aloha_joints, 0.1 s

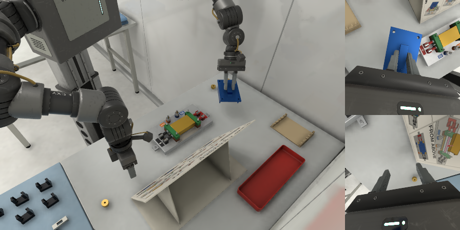R joints 93 37 -118 97 -64 -1 -91, 521 -300 122, 0 0 -100, 87 -49 0, 71. L joints 94 31 -123 75 -32 16 -98, 670 226 157, 24 -41 -88, -87 -50 0, 22. Torso joints 883. Base. Camera 873 -543 797, -38 57 -73, 85 53 -2
[1.641, 0.549, -2.152, 1.312, -0.560, 0.285, -1.709, 0.20, 1.628, 0.641, -2.065, 1.696, -1.109, -0.011, -1.584, 0.64, 0.883, 0.000, 0.000, 0.000]

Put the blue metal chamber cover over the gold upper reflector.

[1.653, 0.490, -2.160, 1.369, -0.558, 0.315, -1.799, 0.00, 1.628, 0.642, -2.065, 1.698, -1.109, -0.012, -1.583, 0.64, 0.883, 0.000, 0.000, 0.000]
